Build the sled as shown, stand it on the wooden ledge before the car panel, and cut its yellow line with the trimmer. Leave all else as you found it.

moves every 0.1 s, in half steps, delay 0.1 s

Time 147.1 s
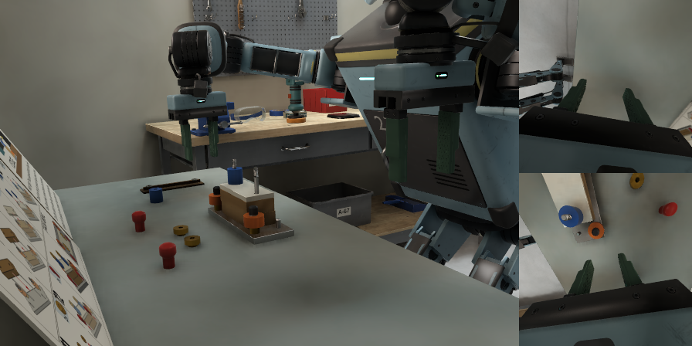C512 R466546495501600500411501455044e478490569 L546534388501600501410501456065e619497373

R422528559e501514542
R420530561e501514536
R420532561
R426534556
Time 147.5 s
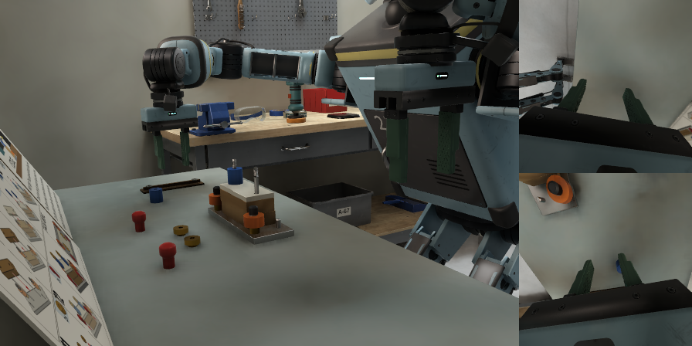C512 R448552508500600500411500455044e478494579 L546534388501600501410501456065e619497373

R440544548
R459538533
R482518513
R496502502
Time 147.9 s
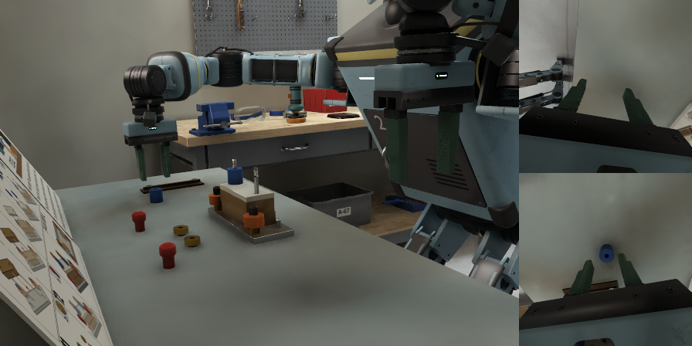C512 R437560517501600500411501455044e478499582 L546534388501600501410501456065e619497373

hold
hold
R500522500
R500542498
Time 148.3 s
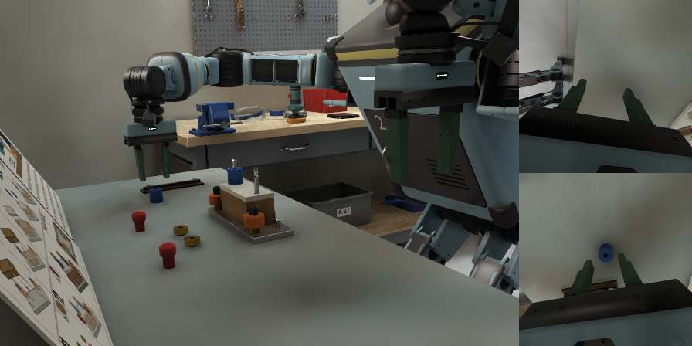C512 R437560517500600500411500455044e478499582 L546534388501600501410501456065e619497373

R500544498
R500534500
R500526500e500504498
R500518500
